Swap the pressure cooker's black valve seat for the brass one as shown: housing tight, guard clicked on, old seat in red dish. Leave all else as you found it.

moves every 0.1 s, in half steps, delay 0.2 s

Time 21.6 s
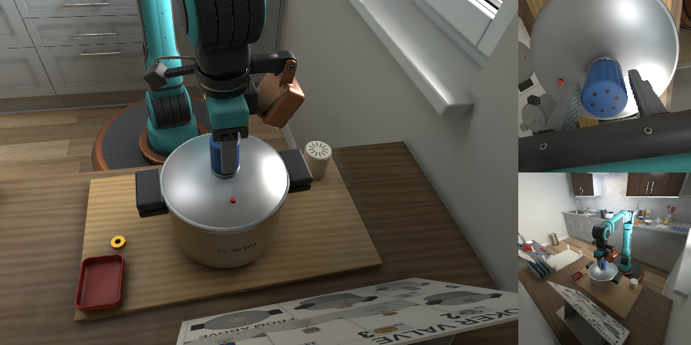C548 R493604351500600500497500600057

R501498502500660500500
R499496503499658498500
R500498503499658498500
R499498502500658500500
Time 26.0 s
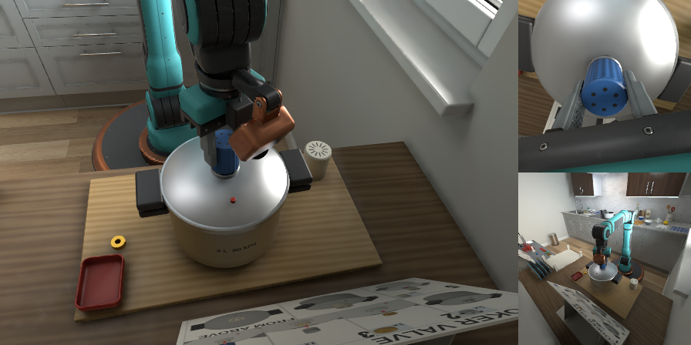C548 R493603350500600500552500585045

R496502502500342500500
R497502503500342500500
R498502502500340500500
R498502502500340500500
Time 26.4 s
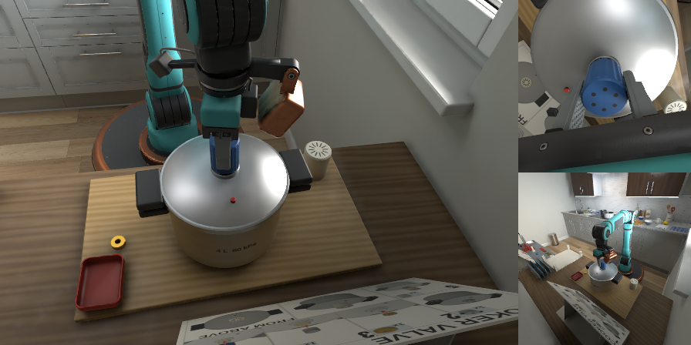C548 R493603351500600500482500598045

R497502501500340500500
R497502501500342500500
R499502501500342500500
R498502501500350500500
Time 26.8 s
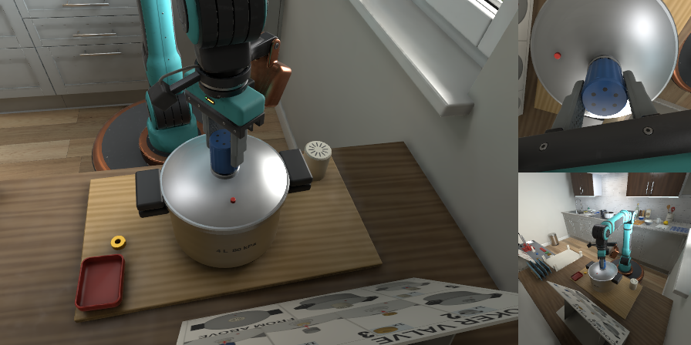C548 R493603351500600500410500544045

R498502501500388500500
R498502500500432500500
hold
hold
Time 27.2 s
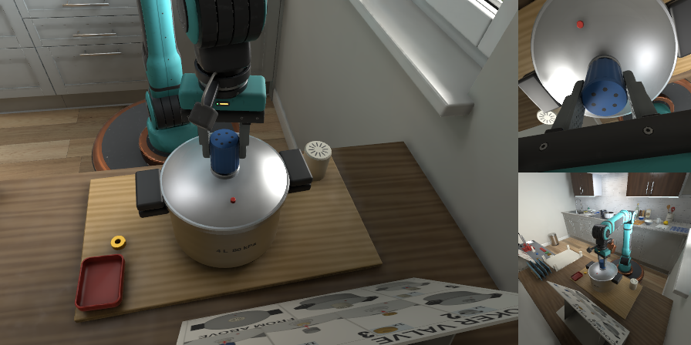C548 R493603351500600500401500490045

hold
hold
R498502502500500500512
hold
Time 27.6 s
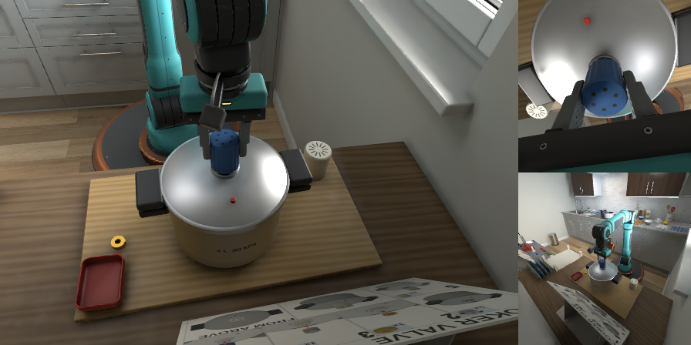C548 R493603351500600500401500485045

hold
R500498502
R500498502498510500500
R500498502500548500500
